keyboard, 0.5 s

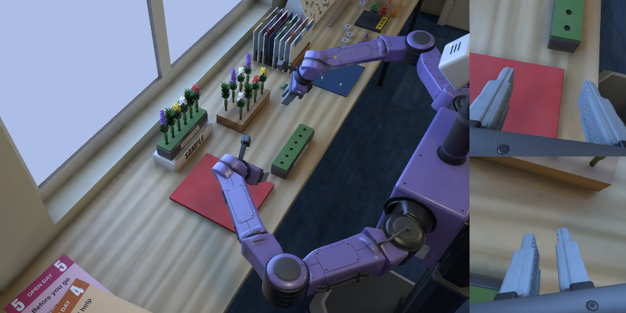R 192 1116 1237, -36 91 19, 13 -15 98, 22. L 65 1078 869, 36 72 60, 86 0 -51, 68. Base. Camera 1225, 0 76 65, 100 -1 0

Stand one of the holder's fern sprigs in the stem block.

R> a48 f7 s10 e14 j12
